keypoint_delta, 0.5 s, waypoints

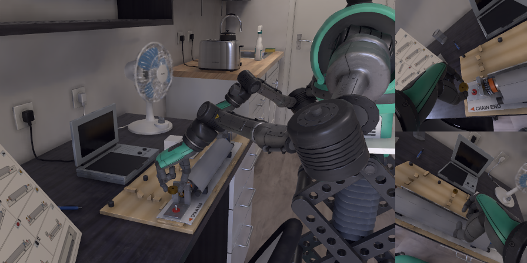R 47 389 1040, -6 98 -17, -94 0 35, 16, tips 17 25 107, 17 68 108, 6 44 74, -10 40 66, -22 39 59. L -65 419 769, 0 100 -1, 100 0 -9, 12, tips 15 -27 124, 16 -63 125, 7 -45 63, -10 -42 56, -22 -42 51. Base. Camera 511, 0 33 94, 100 0 0

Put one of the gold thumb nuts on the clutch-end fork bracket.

R500500500i500500500m500500500r500500500l500500500 L507526499487499501511499495t501488497i502513496m500500500r500500500l501500501 B500500500
